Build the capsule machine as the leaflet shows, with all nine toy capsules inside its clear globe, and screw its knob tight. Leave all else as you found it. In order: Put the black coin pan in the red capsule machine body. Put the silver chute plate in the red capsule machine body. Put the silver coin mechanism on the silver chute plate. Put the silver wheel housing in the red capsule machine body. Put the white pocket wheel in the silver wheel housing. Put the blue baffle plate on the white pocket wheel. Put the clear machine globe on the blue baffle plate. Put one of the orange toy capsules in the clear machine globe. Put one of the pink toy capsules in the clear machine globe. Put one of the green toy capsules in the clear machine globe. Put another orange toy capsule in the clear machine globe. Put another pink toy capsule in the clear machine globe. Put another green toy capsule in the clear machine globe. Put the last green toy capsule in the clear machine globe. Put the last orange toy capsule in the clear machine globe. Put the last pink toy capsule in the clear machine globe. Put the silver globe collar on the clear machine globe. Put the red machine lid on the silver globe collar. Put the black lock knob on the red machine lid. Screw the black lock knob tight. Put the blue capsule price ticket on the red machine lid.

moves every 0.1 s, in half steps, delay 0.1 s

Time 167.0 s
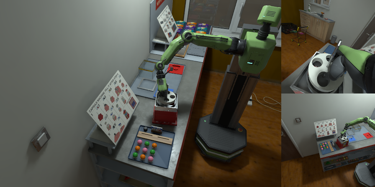C542 R542751518529595492484496401023t515522624i514574625m506545563r490543555e578672586

R500522500e501528498
hold
hold
hold
hold
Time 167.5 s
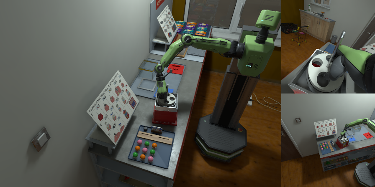C542 R542754518529595492484496401023t515522624i514573625m506545563r490543555e578675586

R500502500
R502504501
R502504501
R500506500e500508500
R500508500
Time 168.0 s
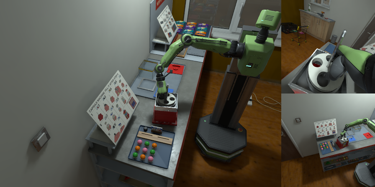C542 R542755518529595492484496401023t515522624i514574625m506545563r490543555e578676586

R500508500
R500508500
R502508501t500513497
R502508501
R502508501e500508500
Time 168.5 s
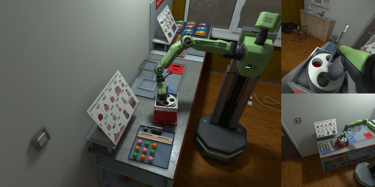C542 R542757518529595492484496401023t514522624i514573625m506545563r490543555e578678586

R500510500e500510500
R500510500e500512500
R500508500e500508500
R500508500e500506500
R500506500
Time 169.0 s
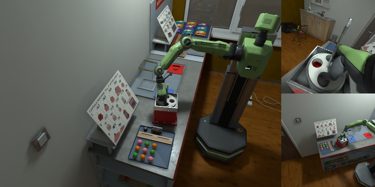C542 R542760518529595492484496401023t514522624i514574625m506545563r490543555e578681586

R500506500
hold
R500500500
hold
hold
hold
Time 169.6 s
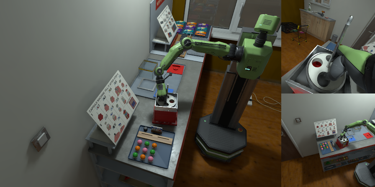C542 R541760518529595492484496401023t514522624i514574625m506545563r490543555e578682586

hold
hold
hold
R502502501
R502504501
R500506500
hold
Rt500512498
hold
R498500499500500500500
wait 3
